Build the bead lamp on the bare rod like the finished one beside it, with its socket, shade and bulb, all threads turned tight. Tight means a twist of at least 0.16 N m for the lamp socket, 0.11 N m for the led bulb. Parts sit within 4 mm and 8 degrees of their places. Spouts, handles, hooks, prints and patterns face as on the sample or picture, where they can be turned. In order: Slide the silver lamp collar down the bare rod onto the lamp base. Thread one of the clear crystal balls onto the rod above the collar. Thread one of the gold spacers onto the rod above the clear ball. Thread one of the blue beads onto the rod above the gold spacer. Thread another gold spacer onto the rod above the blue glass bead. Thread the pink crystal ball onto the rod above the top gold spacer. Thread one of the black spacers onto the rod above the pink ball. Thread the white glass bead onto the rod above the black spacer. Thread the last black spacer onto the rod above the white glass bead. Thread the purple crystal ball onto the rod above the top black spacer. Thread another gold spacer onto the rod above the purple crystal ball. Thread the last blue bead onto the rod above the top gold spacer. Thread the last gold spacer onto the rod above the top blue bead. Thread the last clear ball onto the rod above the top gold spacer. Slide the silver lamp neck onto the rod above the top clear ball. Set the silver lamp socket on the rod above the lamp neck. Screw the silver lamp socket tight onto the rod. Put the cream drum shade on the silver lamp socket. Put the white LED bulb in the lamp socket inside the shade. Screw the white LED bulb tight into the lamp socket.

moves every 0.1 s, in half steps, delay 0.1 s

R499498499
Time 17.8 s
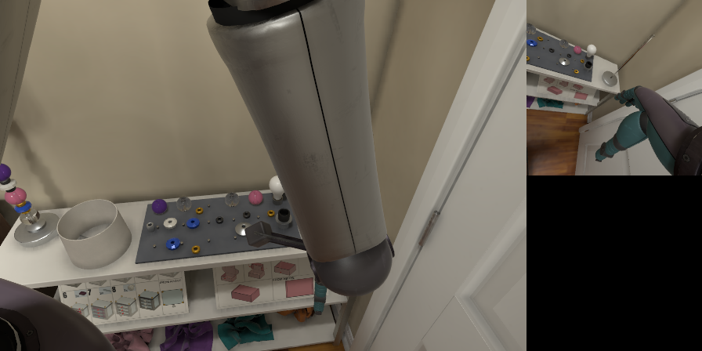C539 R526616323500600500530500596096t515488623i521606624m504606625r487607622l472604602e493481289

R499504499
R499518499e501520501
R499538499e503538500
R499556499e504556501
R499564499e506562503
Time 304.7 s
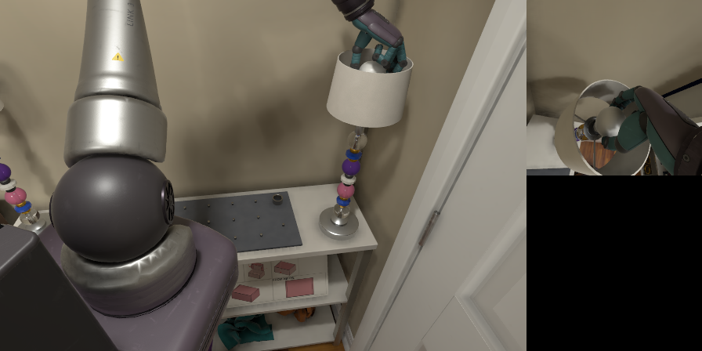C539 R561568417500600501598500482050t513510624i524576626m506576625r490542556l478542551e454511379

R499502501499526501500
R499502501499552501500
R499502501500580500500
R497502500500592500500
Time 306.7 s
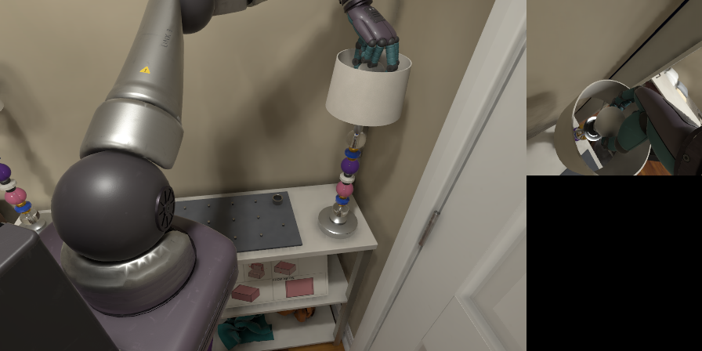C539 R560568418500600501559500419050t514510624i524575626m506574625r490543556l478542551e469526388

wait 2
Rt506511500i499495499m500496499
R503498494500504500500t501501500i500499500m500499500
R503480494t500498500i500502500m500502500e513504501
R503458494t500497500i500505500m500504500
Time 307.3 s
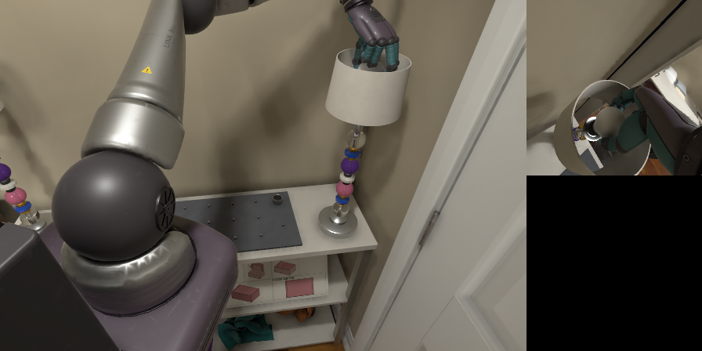C539 R560568418500600501558501418052t513507624i524575626m506574626r490543556l478542551e470527388

R501426493t501493500i500513500m500514500r500499502l500499501
R494406486t502491500i500513500m500515500r500499504l500498504
R471410463500498500500t501497500m500510500r500498507l500499503
R449428438t501502500l501499505
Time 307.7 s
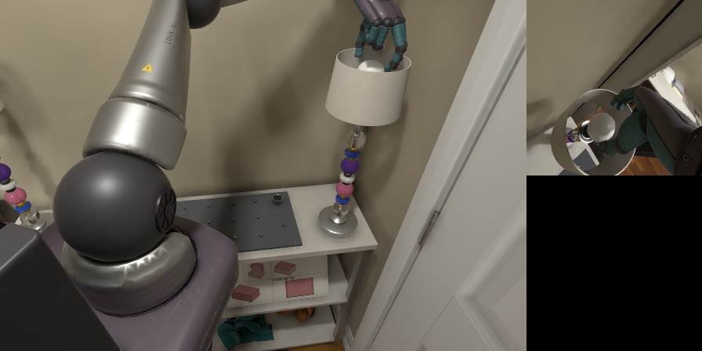C539 R560557417500600501557500418074t514499624i524589626m506589626r490542559l478540553e472524386

R429452416r500500502e392452478
R419466406t500503501r500500502l500500503
R421474406r500500502l500500502
R428478410t500501500r500499503l501499502
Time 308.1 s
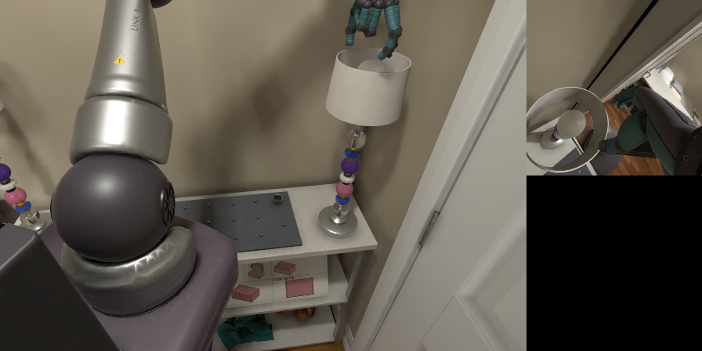C539 R548548403500600501558501418072t515503625i524590626m506590626r490541564l478540558e453514381

R444484428r500500502l501500501
R458488445l500500501
R476492468l500500501
hold
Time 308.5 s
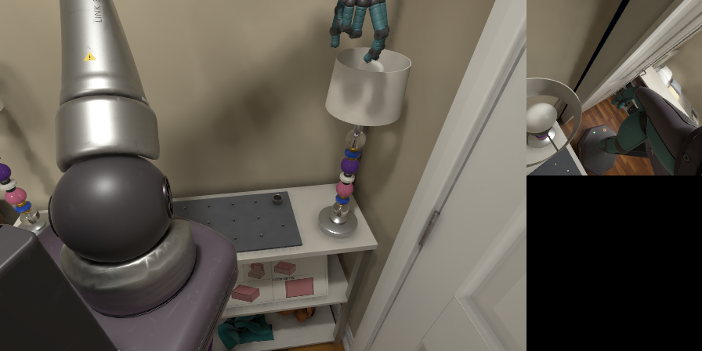C539 R540546394500600501558501418071t515504624i524590626m506590626r490540566l478539559e444510377

hold
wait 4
R504500496
hold
hold
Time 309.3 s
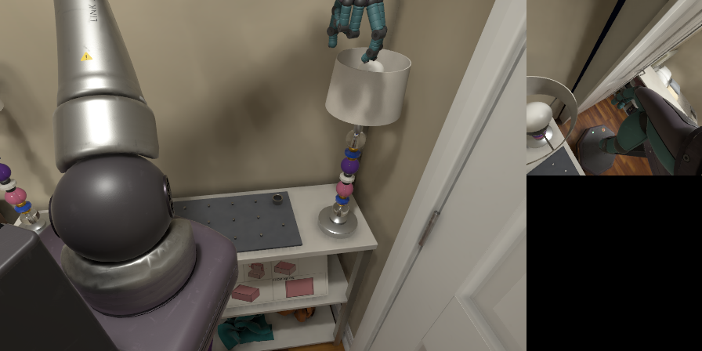C539 R539546393500600500558500418072t515504624i524590626m506590626r490540566l479539560e442509376

hold
hold
hold
hold
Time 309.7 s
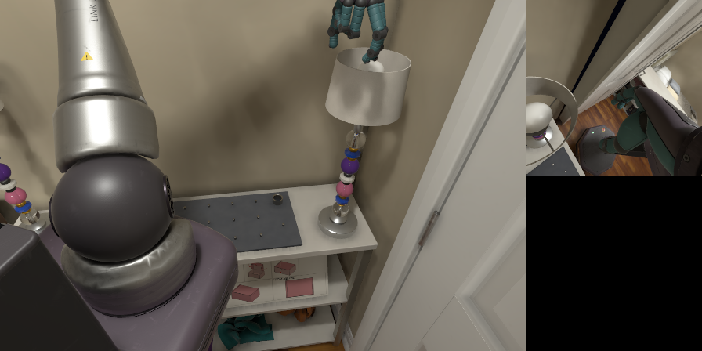C539 R540546392500600500558500418072t515504624i524590626m506590626r490540566l479539560e442509376

hold
hold
hold
hold
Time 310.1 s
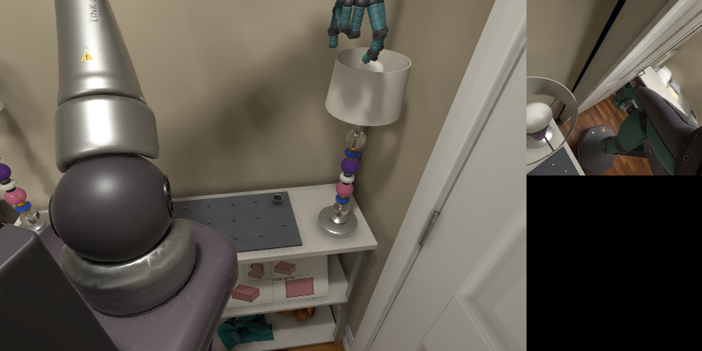C539 R540546392500600500558500418072t515504624i524590626m506590626r490540566l479539560e442509376

done
